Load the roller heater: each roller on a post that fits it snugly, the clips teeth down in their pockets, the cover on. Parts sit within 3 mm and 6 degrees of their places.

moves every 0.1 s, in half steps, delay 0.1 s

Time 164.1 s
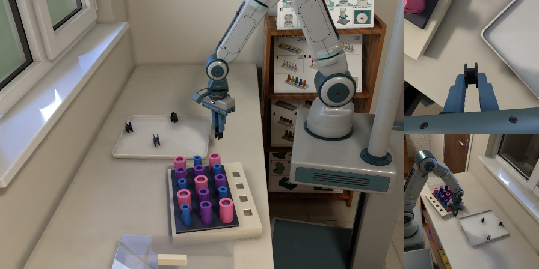C533 R509685540500600501424499565016e563557542

R524500388499464498500
R524500388499464498500
R524500388500464500500
R524500389498464501500
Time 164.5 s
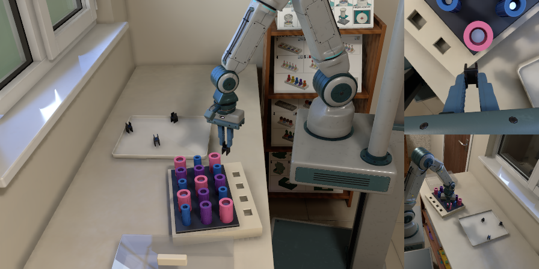C533 R513685519500600501411500546016e564557537

R524500388498464501500
R524500388499466498500
R524500388500466500500
R524500388500468500500
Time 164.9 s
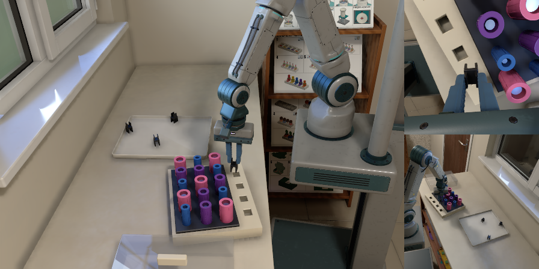C533 R518685493500600501402500519016e562559526

R524502388498468501500
R524508388497470499500e485520446
R522522401499472498500
R517540424500476500500
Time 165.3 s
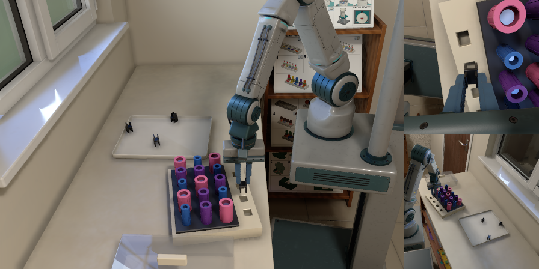C533 R523687470500600501400500497016e559563515

R511540454498482501500
R503522480
R501504496
hold
